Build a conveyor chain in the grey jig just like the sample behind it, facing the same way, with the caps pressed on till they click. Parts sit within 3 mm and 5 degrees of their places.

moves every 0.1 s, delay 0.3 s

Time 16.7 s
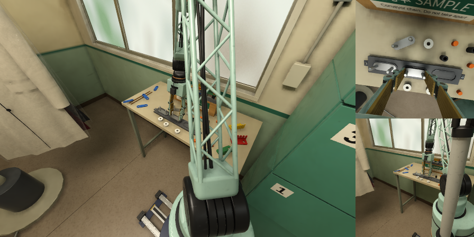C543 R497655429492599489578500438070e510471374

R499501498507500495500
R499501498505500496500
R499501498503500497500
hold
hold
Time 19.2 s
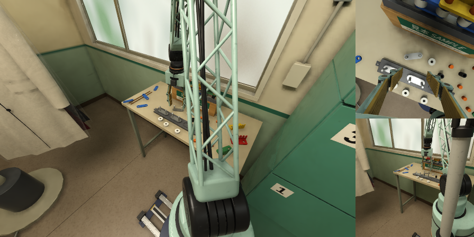C543 R499643444500600499593500463088e509467368

R502512513502491500500
R501507506
hold
hold
hold
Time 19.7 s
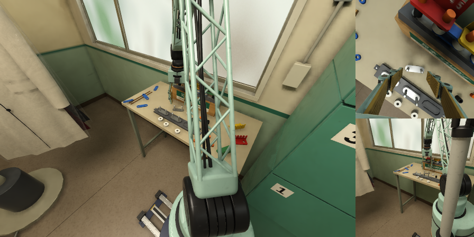C543 R501647457500600499599500484088e509475379

R500509499
R500517499
R500524500
R500523501
R500520500
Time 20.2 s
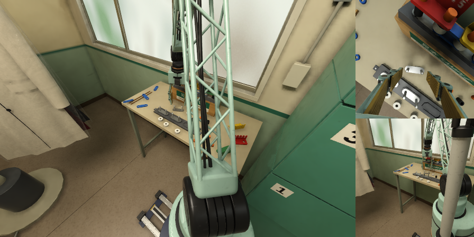C543 R501650457500600500599500484088e509475380

R500515500
hold
R500502500
hold
R500500500500500500471
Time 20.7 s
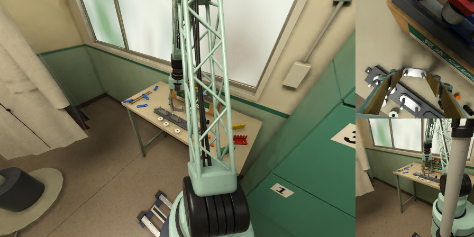C543 R501660457500600500599500484088e509481386

hold
hold
hold
hold
hold
hold
